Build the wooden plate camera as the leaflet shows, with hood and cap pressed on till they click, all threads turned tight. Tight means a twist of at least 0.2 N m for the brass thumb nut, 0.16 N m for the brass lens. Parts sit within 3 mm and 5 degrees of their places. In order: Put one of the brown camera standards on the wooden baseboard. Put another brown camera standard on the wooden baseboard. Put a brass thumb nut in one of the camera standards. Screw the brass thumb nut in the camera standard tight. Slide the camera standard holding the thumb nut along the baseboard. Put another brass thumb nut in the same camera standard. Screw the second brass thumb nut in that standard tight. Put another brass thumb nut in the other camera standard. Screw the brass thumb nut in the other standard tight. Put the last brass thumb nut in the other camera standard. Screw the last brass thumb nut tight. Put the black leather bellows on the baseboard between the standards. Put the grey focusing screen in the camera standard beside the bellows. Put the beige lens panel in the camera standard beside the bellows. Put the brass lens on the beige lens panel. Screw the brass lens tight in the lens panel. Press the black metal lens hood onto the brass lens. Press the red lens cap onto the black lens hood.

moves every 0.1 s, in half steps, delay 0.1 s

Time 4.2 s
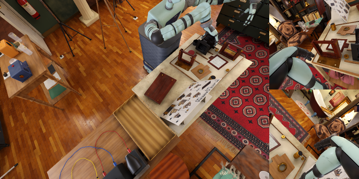C563 R590674409500600500565500424081t513490603i518589604m503590605e504644404 L678705474471596499501502600081t513510603i520411604m505410605e655700553

L458488376488564486500e487454360
L450476387489560482500e476444372
L448466403488556479500e468436386
L450460420490550477500e463434402
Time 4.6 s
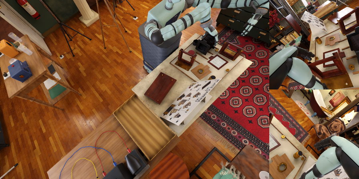C563 R590674409500600500565500424081t513490603i518589604m503590605e504644404 L669702447481598504548506588081t513510603i520411604m505410605e653691523

L455458436491542478500e460436420
L463462452492532481500e462444437
L471466468494522485500e466456455
L479474482496514489500e474470468
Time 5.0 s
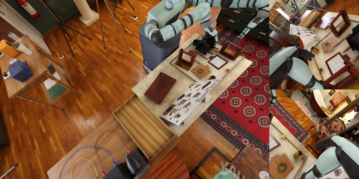C563 R589674409500600500565500424081t513490603i518589604m503590605e504644404 L662695434496600501572502569081t513510603i520411604m505410605e646677506

L488486493498508493500
hold
hold
hold
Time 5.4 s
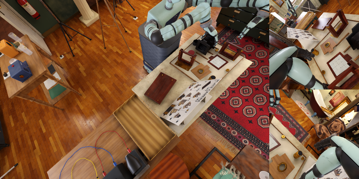C563 R589674409500600500565500424081t513490603i518589604m503590605e503644404 L660693432500600500576500565081t513510603i520411604m505410605e643673502

hold
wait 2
L495496506
L494494508
hold
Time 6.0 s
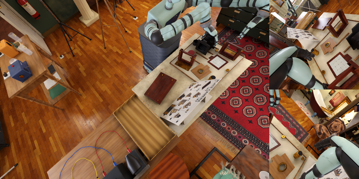C563 R589674409500600500565500424081t513490603i518589604m503590605e503644404 L660692432500600500576500565081t513510603i520411604m505410605e643674503

hold
L495520504t500499500i500503501m500501500
L495542504t500494501i500509501m500507500
L498556503t500489501i500514501m500512500
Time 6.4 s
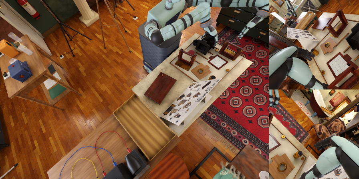C563 R589674409500600500565500424081t513490603i518589604m503590605e503644404 L660694432500600500576500566081t513510603i520412604m505411605e644675504

L498560503t500485501i500512500m500512500
L498552503t500487500i500510500m500512500
L498536503t500488500i500511500m500512500
L496518502t500488500i500511500m500512500
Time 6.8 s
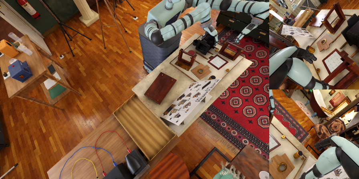C563 R590674409500600500565500424081t513490603i518589604m503590605e503644404 L660707432500600500576500566057t513496605i520427605m505424605e647684507

Lt500488500i500511500m500512500
Lt500496500i500502500m500502500
Lt501483496i499508498m500508498
Lt500498500i500503500m500504500
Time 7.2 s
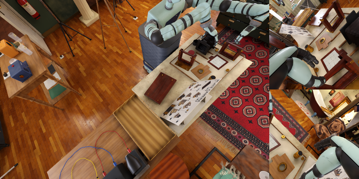C563 R589674409500600500565500424081t513490603i518589604m503590605e503644404 L660710432500600500576500565033t513483605i520439606m505437605e647686507

Lt500495499i500504499m500504499
Lt501484495i499510498m500509497
L499496502t500502501i500499501m500500501
Li501497501
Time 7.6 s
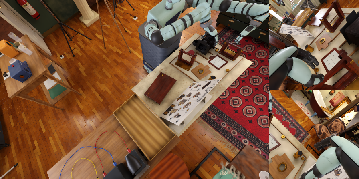C563 R590674409500600500565500424081t513490603i518589604m503590605e503644404 L660710432500600500576500565017t513474603i519445604m505443604e647686507

Lm500496502
hold
Li500499500
L495506504
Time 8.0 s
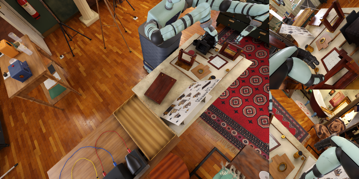C563 R590674409500600500565500424081t513490603i518589604m503590605e503644404 L660710432500600500576500565024t513479605i520442605m505442605e647686507

L494524505
L495538504499500502500
L496544505
L496542505
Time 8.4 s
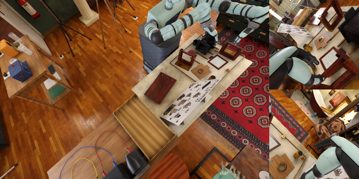C563 R589674409500600500565500424081t513490603i518589604m503590605e503644404 L659715433500600500576500565025t513479605i520441605m505442605e647690508

L496532502
L496520502
hold
hold
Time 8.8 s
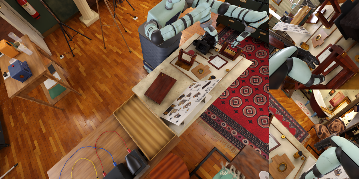C563 R590674409500600500565500424081t513490603i518589604m503590605e503644404 L659722433500600500576501565025t513479605i520441605m505442605e647695510

hold
Lt500494500i500505500m500505500
hold
Lt500494500i500505500m500505500
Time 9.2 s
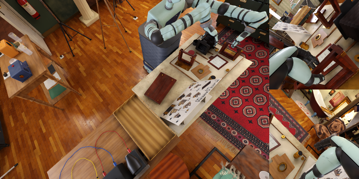C563 R590674409500600500565500424081t513490603i518589604m503590605e503644404 L659723433500600500576501565021t513477605i520444605m505444605e647695510

Lt500495500i500505500m500505500
Lt500495500i500505500m500505500
Lt500495500i500506500m500505500
Lt500495500i500506500m500506500
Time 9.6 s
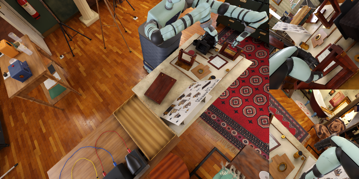C563 R590674409500600500565500424081t513490603i518589604m503590605e503644404 L659723433500600500576501565010t513471605i520449606m505449606e647695510

Lt500495498i499503499m500503499
Lt501484494i498507497m499507496
Lt503473487i497512494m499512493
Lt504471485i497514494m499513492
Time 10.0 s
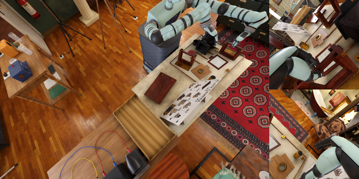C563 R590674409500600500565500424081t513490603i518589604m503590605e503644404 L659723433500600500576501565005t513469605i520452605m505452605e647695510

Lm499514492
Li498515494
hold
hold
Lt505472486
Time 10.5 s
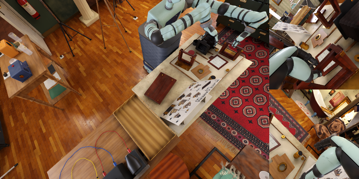C563 R590674409500600500565500424081t513490603i518589604m503590605e503644404 L659723433499600500576501565004t513468604i520452606m502452605e647695510

Li497515493
hold
hold
Lt503472486i496512495m502513493
hold
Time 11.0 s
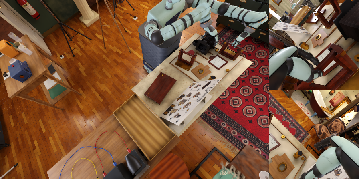C563 R590674409500600500565500424081t513490603i518589604m503590605e503644404 L659723433499600500576501565004t514469604i522452605m502453605e647695510

hold
hold
hold
R472506494500498500500 L499474502
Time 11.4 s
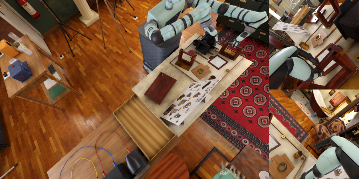C563 R590674409500600500565500424081t513490603i518589604m503590605e503644404 L659723433500600500576501565004t514469604i520452605m500453604e647695510

R444516485500496500500 L499448502
R420520477500494500500 L493424502
R408524473500494500500 L493410502
R403528472500492500500 L496410502
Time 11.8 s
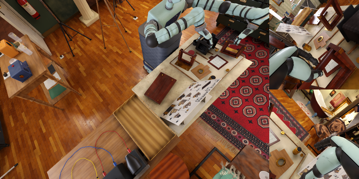C563 R580677405500600500568500426081t513490603i518589604m503590605e492647402 L659714433499600500576501565004t515469604i520451606m501454604e647689509

R403530472502492501500 L498418503
R403530472502494501500 L498434503
R403530472502494501500 L498450503
R403530472500492503500 L498470503
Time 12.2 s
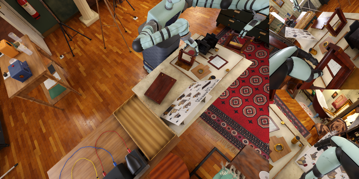C563 R559684399501600500572500430081t513490603i518589604m503590605e468654403 L659697433499600500576501565004t515469604i520451606m501454604e645679505

R405528474499492502500
R409526474500494500500
R415524476502494501500
R430520480500494503500
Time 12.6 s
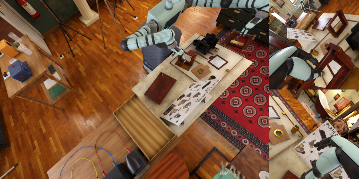C563 R538691392501600500575499434081t513490603i518589604m503590605e446658415 L659694432499600500576501565004t515469604i520451606m501454604e645676504

R450514487499496502500
R472506494
hold
hold
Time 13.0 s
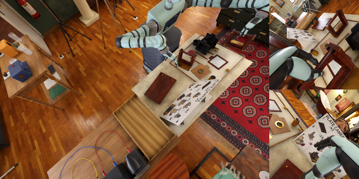C563 R526695388500600500578500437081t513490603i518589604m503590605e437660424 L659694433500600500576500565004t515469604i520451606m501454604e645676504

hold
L496494505
hold
R499494504
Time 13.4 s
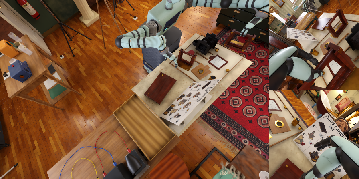C563 R526695388500600500577500437081t513490603i518589604m503590605e437660424 L659694432500600500576500565004t515469604i520451606m501454604e645676504

R499492504
R499494504
hold
hold
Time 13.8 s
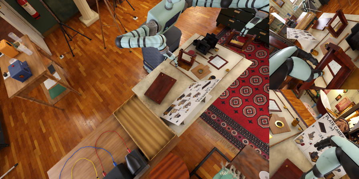C563 R526695388500600500577500437081t513490603i518589604m503590605e437660424 L659694432500600500576500565004t515469604i520451606m501454604e645676504

B500499500
B500492500
B500480500
B500468500
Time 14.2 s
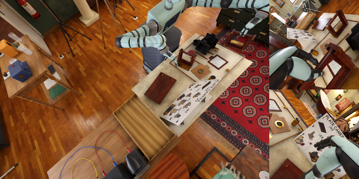C563 R526695388500600500577500437081t513490603i518589604m503590605e436660423 L659694432499600500576501565004t515469604i520451606m501454604e644676503

B501458500
R491500496501500498500 B501449500
B501442501
B501438501
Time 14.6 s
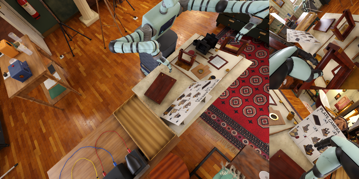C563 R512695376500600500577500437081t513490603i518589604m503590605e422660411 L645694420500600500576501565004t515469604i520451606m501454604e630676492

B501437500
B500438500
B500442500
B501448500
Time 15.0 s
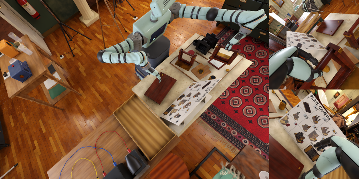C563 R494695360500600500578500437081t513490603i518589604m503590605e402660393 L627694404500600500575500566004t515469604i520451606m501454604e610676474

B501456500
B500467500
B500479500
B500490500
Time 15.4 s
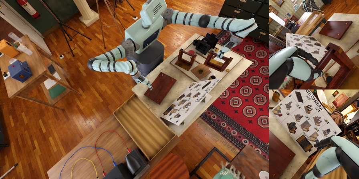C563 R477695344500600500578500437081t513490603i518589604m503590605e388659379 L609694388500600500575500566004t515469604i520451606m501454604e596676461

hold
hold
hold
hold
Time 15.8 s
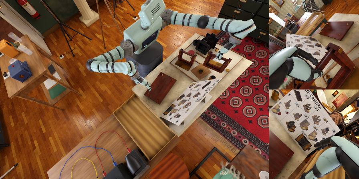C563 R476694343500600500578500437081t513490603i518589604m503590605e386659378 L608694388499600500575501566004t515469604i520451606m501454604e594676459

hold
hold
hold
L479474504500498500500
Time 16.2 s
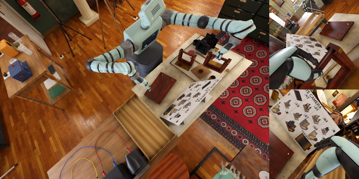C563 R475695343500600500578500437081t513490603i518589604m503590605e386660378 L608694387500600500575500566004t515469604i520451606m501454604e593676459

L456452499500496500500
L432444497500494500500
L415446496500494500500
L404460495499494502500
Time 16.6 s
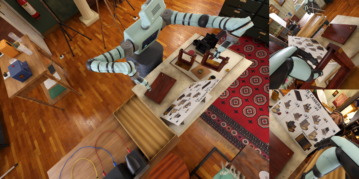C563 R476695343500600500578500437081t513490603i518589604m503590605e386660378 L602688387500600500574500567004t515469604i520451606m501454604e594675461

L396476495499496502500
L395488494499496502500
L393492492499496502500
L392494494500496503500
